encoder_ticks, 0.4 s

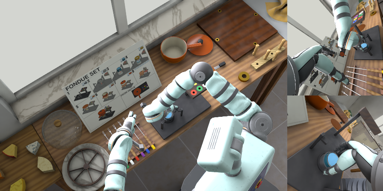R joints 126 29 -122 97 -95 102 -35, 457 -117 53, 0 0 -100, -24 -97 0, 65, tips 13 0 105, 18 78 106, 3 78 105. L joints -41 143 66 109 138 -33 -1, 489 90 243, 11 -17 -98, -53 83 -20, 81, tips 13 10 103, 18 -89 104, 3 -90 105. Torso joints 184. Base. Camera 83 395 1558, 32 -31 -90, -76 -65 -5
3481,2383,663,3147,968,3206,1652,65,13,0,105,18,78,106,3,78,105,1577,3679,2797,3289,3616,1678,2036,81,13,10,103,18,-89,104,3,-90,105,184,0,0,2048

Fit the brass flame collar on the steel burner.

3539,2409,668,3161,987,3247,1607,65,12,1,105,18,78,106,3,78,105,1577,3678,2797,3290,3615,1678,2036,81,13,10,103,18,-89,104,3,-90,105,184,0,0,2048
